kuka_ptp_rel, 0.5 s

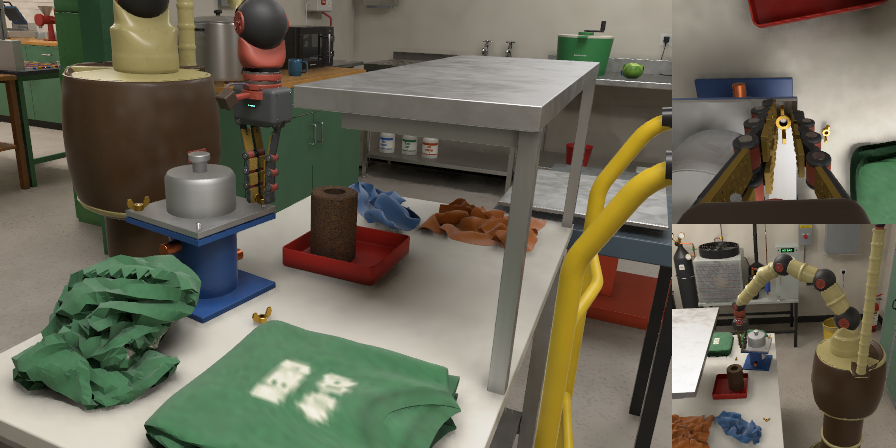R joints 22 36 30 72 0 42 -113, 645 -253 186, -1 0 -100, 100 1 -1, 13. Torso joints 363. Camera 1329 -1020 483, -54 78 -33, 82 57 3

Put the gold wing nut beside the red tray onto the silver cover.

PTP_REL {A1 0.02, A2 0.39, A3 0.06, A4 -0.21, A5 0.04, A6 -0.16, A7 0.70}
GRIP(0.4)
